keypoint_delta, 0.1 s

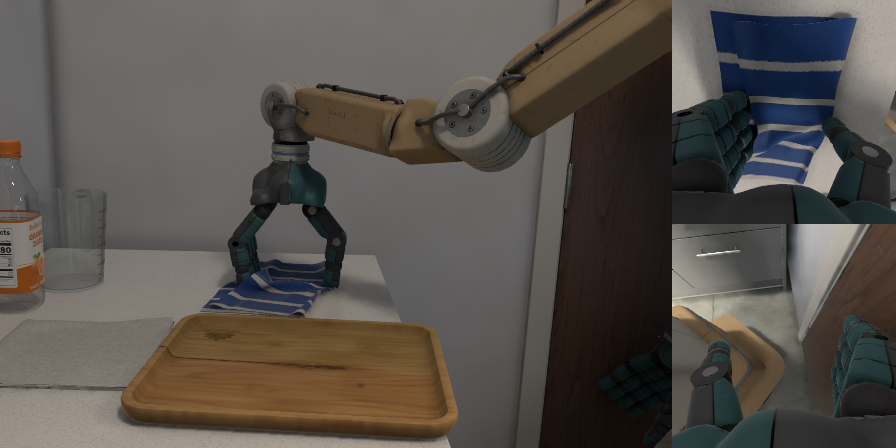R 617 624 1245, -66 75 4, 9 3 100, 156, tips 0 -96 181, 43 93 184, 14 93 184, -14 93 184, -43 93 184. L -67 310 1077, 0 100 0, 100 0 -4, 108, tips 0 71 180, 43 -62 184, 14 -62 184, -14 -62 184, -43 -62 184. Camera 1245, 1 21 98, 100 -3 0

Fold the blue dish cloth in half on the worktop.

R500500500500500500500500500 L497503500512500500487500501t500502500i500489499m500490499r500490499l500490499
